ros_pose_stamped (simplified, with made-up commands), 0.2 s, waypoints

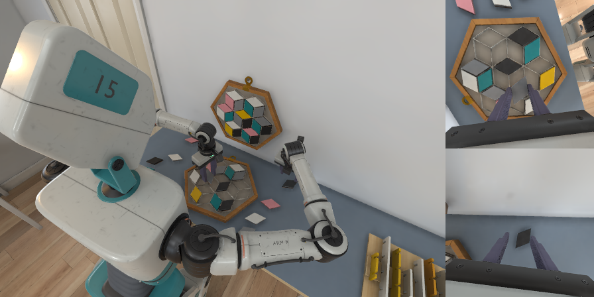R 570 -381 72, 36 -8 -93, -22 -98 0, 58. L 400 -54 73, 0 0 -100, -95 32 1, 43. Base. Camera -75 -358 834, 62 31 -72, 45 -89 0
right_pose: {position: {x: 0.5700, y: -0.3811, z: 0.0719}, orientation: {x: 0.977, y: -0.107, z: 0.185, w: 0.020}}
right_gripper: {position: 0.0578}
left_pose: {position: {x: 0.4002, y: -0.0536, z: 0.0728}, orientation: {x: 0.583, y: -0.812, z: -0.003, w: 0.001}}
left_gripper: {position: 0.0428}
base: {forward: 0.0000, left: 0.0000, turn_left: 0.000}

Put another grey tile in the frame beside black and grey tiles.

right_pose: {position: {x: 0.5769, y: -0.3976, z: 0.0511}, orientation: {x: 0.972, y: -0.115, z: 0.202, w: 0.024}}
left_pose: {position: {x: 0.4012, y: -0.0752, z: 0.0557}, orientation: {x: 0.534, y: -0.845, z: 0.002, w: -0.001}}
left_gripper: {position: 0.0333}
base: {forward: -0.0004, left: 0.0001, turn_left: 0.000}
